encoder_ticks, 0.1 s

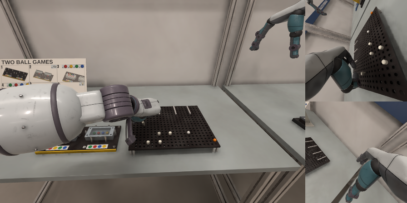R joints 55 89 18 94 89 -90 4, 602 -676 1138, 0 0 -100, 100 0 0, 119, tips 21 -14 152, 30 130 154, 6 130 155. L joints 125 24 -93 113 41 -51 14, 722 -193 876, 62 -2 -79, -12 99 -11, 7, tips 24 -39 133, 27 -77 135, 9 -54 92. Torso joints 276. Base. Head -23 31. Camera 261 -36 1248, 79 -34 -52, -39 -92 0
2675,3057,2254,3120,3055,1025,2090,119,21,-14,152,30,130,154,6,130,155,3472,2315,993,3338,2516,1470,2207,7,24,-39,133,27,-77,135,9,-54,92,276,0,0,2048,1784,2402

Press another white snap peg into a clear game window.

2676,3057,2254,3120,3056,1025,2090,119,21,-14,152,30,130,154,6,130,155,3499,2309,993,3289,2686,1498,2151,7,24,-39,133,27,-78,135,9,-54,93,275,0,0,2048,1784,2402
